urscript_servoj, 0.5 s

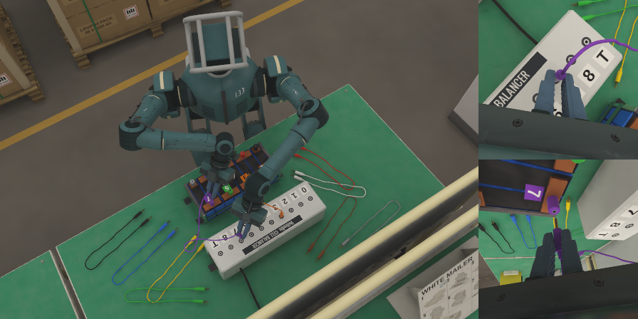R joints 122 19 -103 108 -92 98 -60, 459 -93 179, 46 -35 -82, 60 80 0, 10. L joints 120 13 -118 73 -66 47 -163, 619 -8 172, 45 -34 -82, -60 -80 0, 10. Torso joints 262. Base. Camera 1099 -24 1617, -47 3 -88, 14 99 -4
servoj([2.1221, 0.3374, -1.7940, 1.8772, -1.6110, 1.7150, -1.0484]) # right
rq_move(231) # right
servoj([2.0902, 0.2237, -2.0666, 1.2766, -1.1507, 0.8243, -2.8376]) # left
rq_move(231) # left
set_torso([0.262])
set_base([0.000, 0.000, 0.0000])

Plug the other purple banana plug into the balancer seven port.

servoj([2.1123, 0.3405, -1.8010, 1.8873, -1.6207, 1.7080, -1.0373]) # right
rq_move(255) # right
servoj([2.0794, 0.2217, -2.0705, 1.2741, -1.1573, 0.8151, -2.8348]) # left
rq_move(255) # left
set_base([0.000, 0.000, 0.0002])
